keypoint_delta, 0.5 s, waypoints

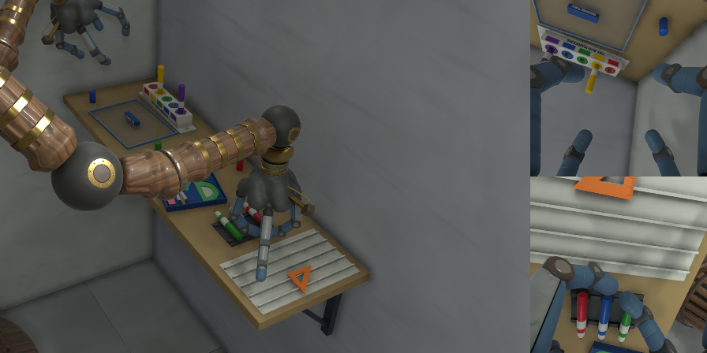R 99 960 1149, -1 100 1, -100 -2 3, 9, tips 0 -15 163, 145 0 158, 0 14 163, -140 0 163. L -350 796 1692, 43 81 40, -85 51 -13, 115, tips 0 67 179, 67 0 179, 0 -67 179, -67 0 179. Camera 1770, 6 57 82, 99 -11 0

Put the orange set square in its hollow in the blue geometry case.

R591511416507500493499501502t500500501i501500499m500500500r495500495 L500500500496502500504498501t500500500i500500500m500500500r500500500
